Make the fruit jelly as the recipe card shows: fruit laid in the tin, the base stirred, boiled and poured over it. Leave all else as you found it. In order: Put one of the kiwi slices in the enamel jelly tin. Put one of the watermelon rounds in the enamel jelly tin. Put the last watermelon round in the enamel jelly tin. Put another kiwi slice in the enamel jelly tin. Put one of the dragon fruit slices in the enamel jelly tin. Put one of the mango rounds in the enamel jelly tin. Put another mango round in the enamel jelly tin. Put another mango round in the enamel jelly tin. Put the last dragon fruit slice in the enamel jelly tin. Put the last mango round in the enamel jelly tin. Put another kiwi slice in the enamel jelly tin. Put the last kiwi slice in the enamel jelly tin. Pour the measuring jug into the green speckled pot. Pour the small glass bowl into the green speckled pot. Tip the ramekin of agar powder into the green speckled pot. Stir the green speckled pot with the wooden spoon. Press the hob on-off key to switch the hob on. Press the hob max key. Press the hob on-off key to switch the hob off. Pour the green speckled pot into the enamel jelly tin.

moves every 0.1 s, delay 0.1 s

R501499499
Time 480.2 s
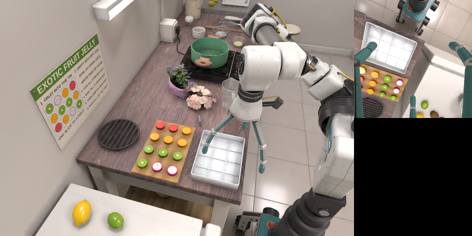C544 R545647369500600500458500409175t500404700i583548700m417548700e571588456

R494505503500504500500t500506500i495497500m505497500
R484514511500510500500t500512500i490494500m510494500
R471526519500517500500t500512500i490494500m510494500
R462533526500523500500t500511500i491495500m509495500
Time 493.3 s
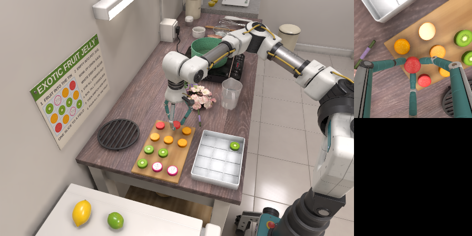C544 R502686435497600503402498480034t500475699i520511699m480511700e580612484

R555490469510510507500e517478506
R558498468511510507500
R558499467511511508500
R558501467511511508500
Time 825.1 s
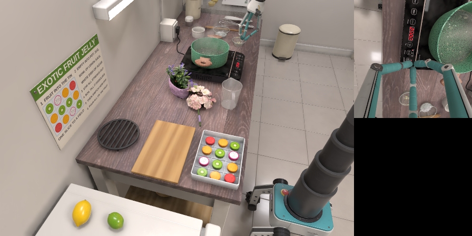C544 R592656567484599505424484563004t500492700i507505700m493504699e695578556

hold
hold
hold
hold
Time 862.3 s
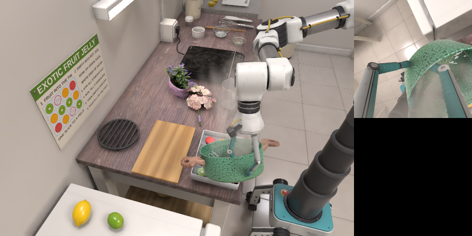C544 R552660358508594468474533591000t500490698i503500700m498501697e587603463

hold
hold
hold
hold
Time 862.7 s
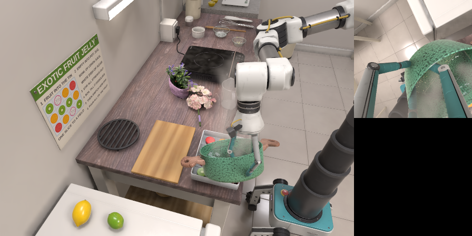C544 R552660358508594468474533591000t500490698i503500700m498501697e587603463

hold
hold
hold
hold
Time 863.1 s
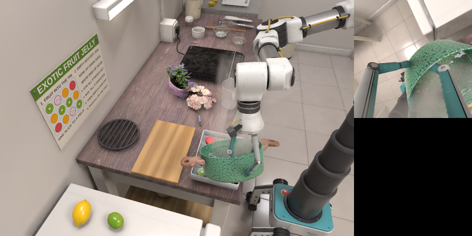C544 R552660358508594468474533591000t500490698i503500700m498501697e587603463

hold
hold
hold
hold
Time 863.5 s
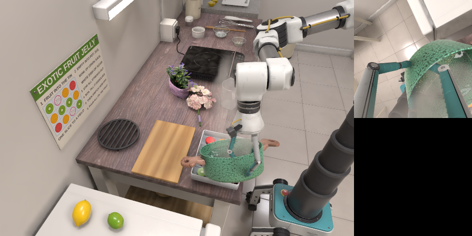C544 R552660358508594468474533591000t500490698i503500700m498501697e587603463

hold
hold
hold
hold
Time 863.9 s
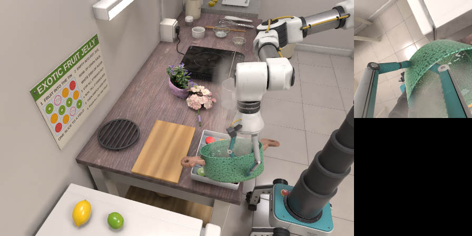C544 R552660358508594468474533591000t500490698i503500700m498501697e587603463

hold
hold
hold
R501488500499501501500
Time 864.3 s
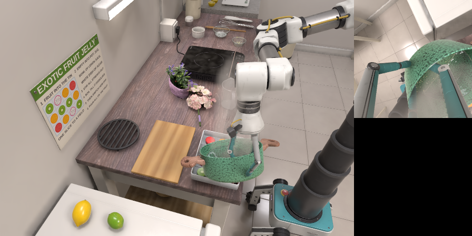C544 R552660358508594468474533591000t500490698i503500700m498501697e587603463

R501481500495501500500
R501479500493501499500e503503517
R502482501493500499500e503503514
R501488502495500499500e503502513
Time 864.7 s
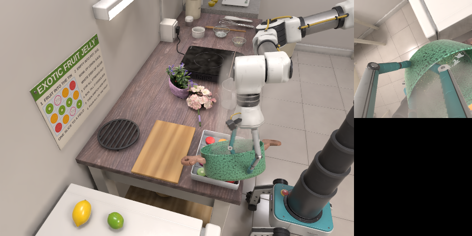C544 R552655357509590458476543587000t500490698i503500700m498501697e588605468

R501490502497500499500e503501510
R501493503e502499507
R501493503501500500500e501498505
R500494502501500500500e501498504
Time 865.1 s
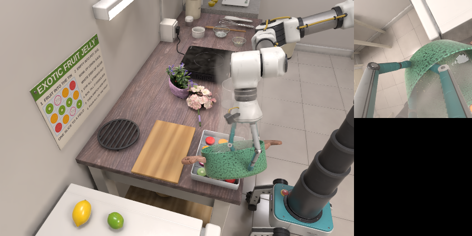C544 R552653358510588453477548585000t500490698i503500700m498501697e589607471

R500495502e501498504
R501495501501500500500e501498503
R501495501e501498502
R501495501e501497503
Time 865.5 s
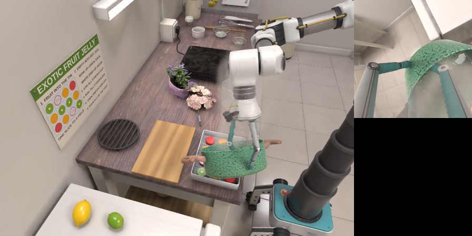C544 R552653358511586451477550583000t500490698i503500700m498501697e589608472

R501495502502500501500e500497502
R501495502501500500500e500497503
Re500497504
R501495501501499500500e500496503
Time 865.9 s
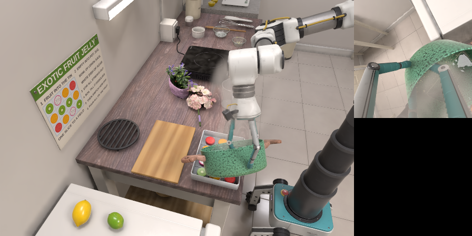C544 R552652359512586449478552583000t500490698i503500700m498501697e590608473

R500495501e500496503
R500494502501500501500e500498503
Re500498503
R501495502501500500500e501498503
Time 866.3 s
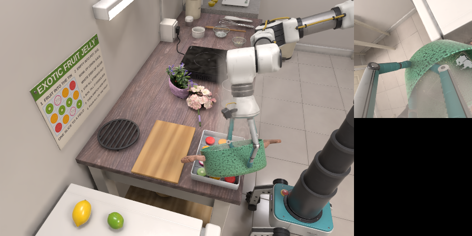C544 R552652359512584448478553582000t500490698i503500700m498501697e590609474

R501495502e500496502
R501495502501500500500e501497505
R500495502e501498504
R500495502501500500500e501498504
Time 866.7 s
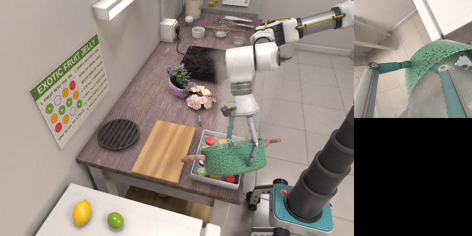C544 R552651360512583446478555580000t500490698i503500700m498501697e591609475

R500495502e501498503
R501495502501499500500e500497502
R501495502e501498503
R501495502501500500500e501498504
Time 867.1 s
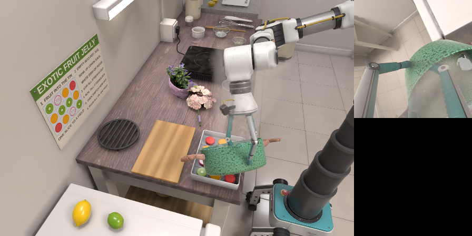C544 R551651360513582445478557579000t500490698i503500700m498501697e591610476

R501495502501500500500e500497503
R500495502501500500500e501498504
R500495502501500500500e501498504
R500496502501500500500e501498504
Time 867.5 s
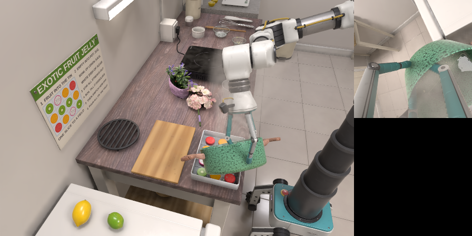C544 R551650361514581443479559578000t500490698i503500700m498501697e592611477

R501495502501500500500e501498504
R501495502501500501500e501498504
R501495502500500501500e500498504
R500495502e500497504
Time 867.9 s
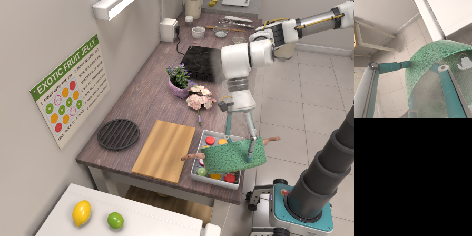C544 R551650362514580441479561577000t500491698i503500700m498501697e592612479

R500495502500500500500e500498503
R500495502e501498503
R500495502500500500500e501499503
R500495503e501499503
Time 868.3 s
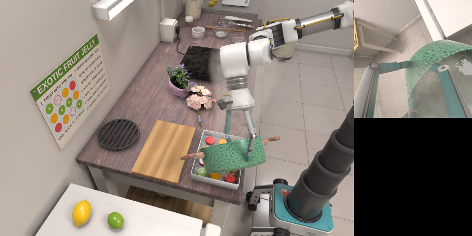C544 R551649363514578439480563575000t500491698i503501700m498501697e593612480

R501495503500499500500e500498503
Re499498502
hold
R501497499
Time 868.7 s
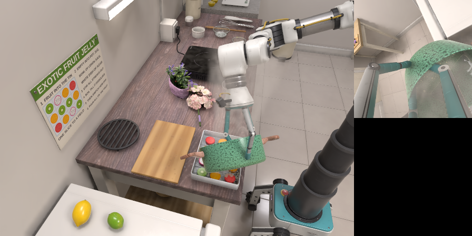C544 R551648363515577437479564574000t500491698i503501700m498501697e593613481

hold
hold
hold
hold
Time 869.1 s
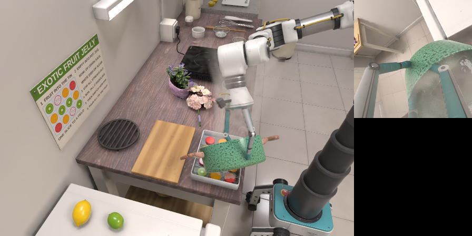C544 R551649363515577438479564574000t500491698i503501700m498501697e593613481

hold
R502497500
hold
hold
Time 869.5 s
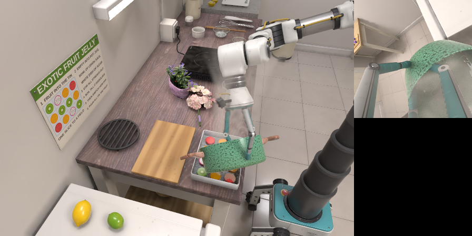C544 R551649363515577438479564574000t500491698i503501700m498501697e593613481

hold
hold
hold
hold
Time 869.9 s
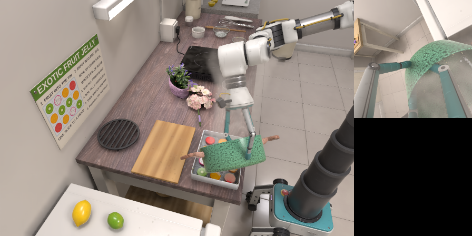C544 R551649363515577438479564574000t500491698i503501700m498501697e593613481

hold
hold
hold
hold
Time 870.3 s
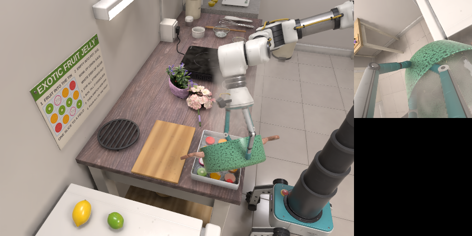C544 R551649363515577438479564574000t500491698i503501700m498501697e593613481

hold
hold
hold
hold
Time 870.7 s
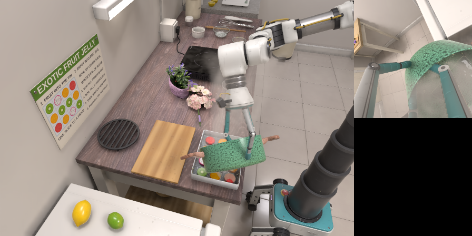C544 R551649363515577438479564574000t500491698i503501700m498501697e593613481

hold
hold
hold
hold
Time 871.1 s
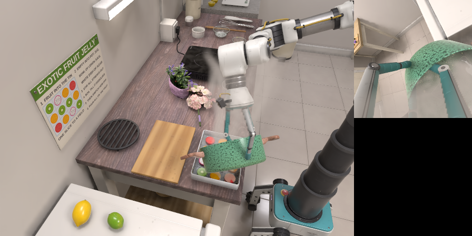C544 R551649363515577438479564574000t500491698i503501700m498501697e593613481

hold
hold
hold
hold
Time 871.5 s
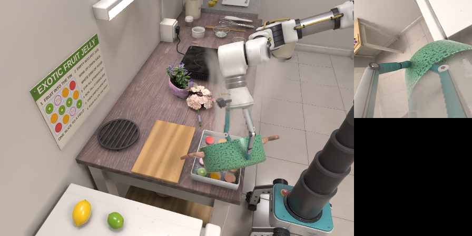C544 R551649363515577438479564574000t500491698i503501700m498501697e593613481

hold
hold
hold
hold
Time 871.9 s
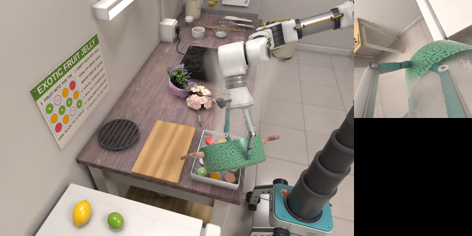C544 R551649363515577438479564574000t500491698i503501700m498501697e593613481

hold
hold
hold
hold
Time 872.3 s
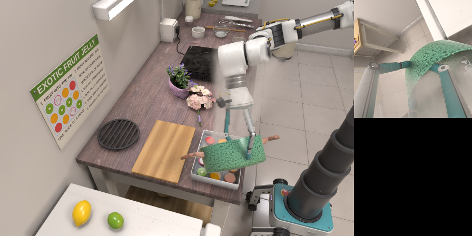C544 R551649363515577438479564574000t500491698i503501700m498501697e593613481

R500496500501500500500
R499496500
R499495501500500500500
R499495502500500500500
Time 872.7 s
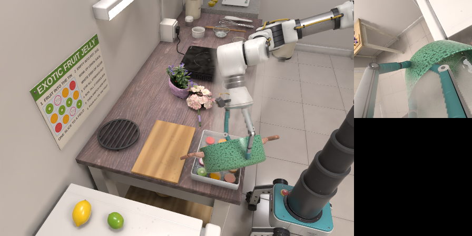C544 R550648363516576437480565573000t500491698i503501700m498502697e593613481

R500495502499500500500
R500496503
R500496503500500500500
R500496503500500500500
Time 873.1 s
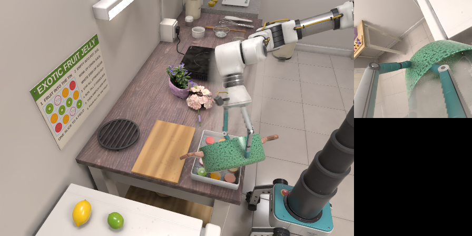C544 R550648364516574435480567571000t500491698i503501700m498502697e594614482

R500495503499500500500
R500496503499500500500
R500496504499500500500
R500496503499500500500
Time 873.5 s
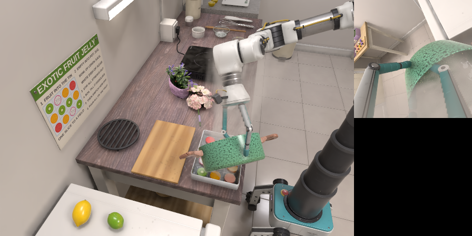C544 R550647365517571432481570569000t500491698i503501700m498502697e595615484

R500495503499500500500
R501495503499500500500
R501496504499500500500
R500496504499500500500i459477472
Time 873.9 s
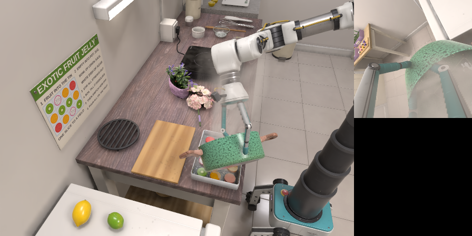C544 R550647367517569430482572566000t500491698i503501700m498502697e596617485

R499496504499500500500
R499496504499500499500
R500496504498500499500
R500496504e503501505
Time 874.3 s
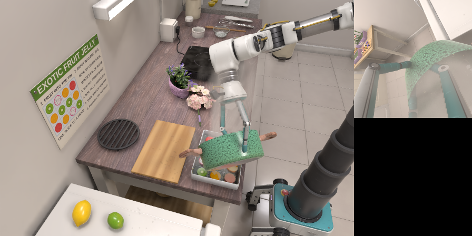C544 R549646368518566427483575564000t500491698i503501700m498502697e597618487

R500496505498500500500e503501506
R500496505498500500500e503501506
R499497505498500500500e503501506
R499496506498500499500e502500505
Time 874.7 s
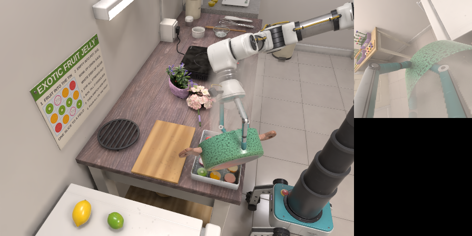C544 R549645370519563424483578561000t500491698i503501700m498502697e599619489

R499496506498500499500e502500505
R499496506498500499500e503502504
R499497506498500499500e503502504
R499497506497500499500e504503504
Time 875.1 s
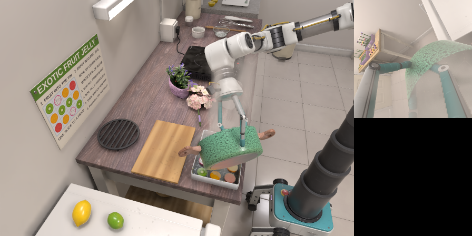C544 R548645372519559422485580557000t500491697i503501700m498502697e600621490

R499497507497500500500e504503505
R499497507497500500500e504503505
R499497508497500499500e504503505
R499497508496500499500e504503505
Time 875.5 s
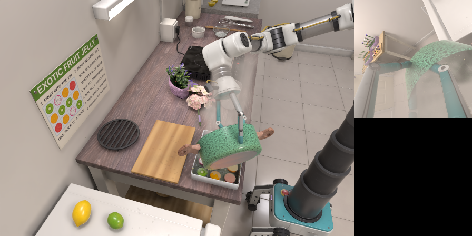C544 R547644375520555419486584553000t500492697i503501700m498502697e602623492

R498497509496499499500e505504505
R498498509496499499500e504504504
R498498510496500499500e504504504
R498498511495500498500e505504505
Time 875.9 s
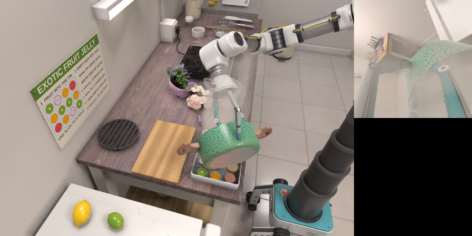C544 R546644378521549416487587548000t500492697i503501700m498502697e604625494

R497498513494500498500e506505505
R497498515492500498500e507506505
R495498518491500498500e508508505
R495498521489500497500e509508505
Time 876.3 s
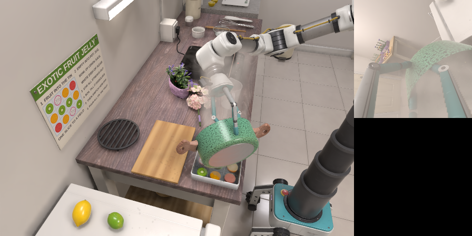C544 R545643383522540411489592539000t500492697i503502700m498502697e606627496

R494498526487500496500m536478477e509510504
R493497529485500496500e509510502
R492497531484500496500e507510500
R493497529484500496500e505508497
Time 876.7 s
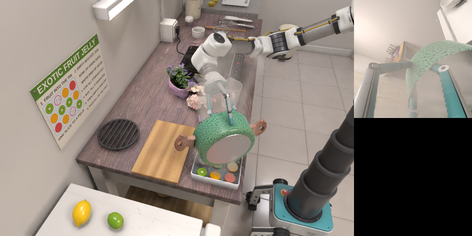C544 R542642393524523406494597522000t500493697i503502700m498503697e610631497

R496497520488500497500e502504497
Re500502497
hold
hold
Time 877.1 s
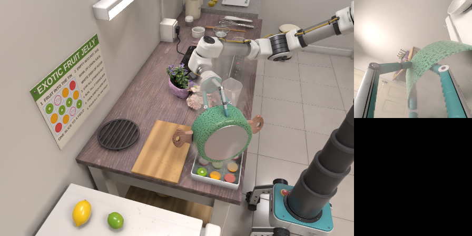C544 R541641398524512404497599512000t500493697i503502700m498503697e611633496

R501498498
hold
R501498499499500500500
hold
